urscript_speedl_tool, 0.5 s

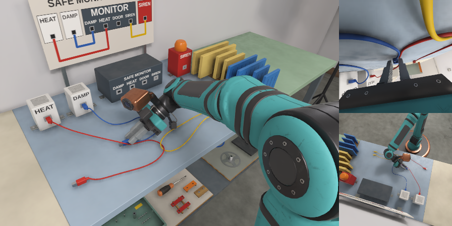R -110 560 566, -71 57 -41, 50 1 -86, 17. Camera 579, 2 62 78, 100 -4 0

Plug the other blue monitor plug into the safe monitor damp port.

speedl(in_tool([0.001, 0.002, -0.001, 0.00, 0.00, 0.00]), a=5)
rq_move(240)
